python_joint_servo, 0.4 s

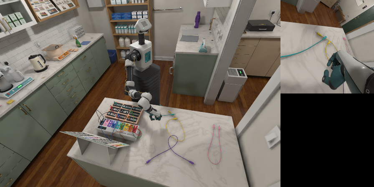R joints 33 36 85 55 -89 -59, 548 -421 943, 17 -22 -96, 57 82 -9, 6, tips 18 32 106, 18 62 108, 6 44 74, -10 40 66, -22 39 60. Torso joints 366. Base. Camera 1007 -925 1898, -57 46 -68, 69 72 -9
arm.servo_j([0.577, 0.633, 1.489, 0.955, -1.548, -1.034])
arm.gripper.move(0.006)
arm.move_thumb(0.018, 0.032, 0.106)
arm.move_index(0.018, 0.062, 0.108)
arm.move_middle(0.006, 0.044, 0.074)
arm.move_ring(-0.010, 0.040, 0.066)
arm.move_little(-0.022, 0.039, 0.060)
torso.move(0.366)
base.move(0.000, 0.000, 0.000)

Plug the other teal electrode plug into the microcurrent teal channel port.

arm.servo_j([0.603, 0.476, 1.499, 0.664, -1.539, -0.713])
arm.move_middle(0.006, 0.044, 0.073)
arm.move_little(-0.021, 0.039, 0.060)
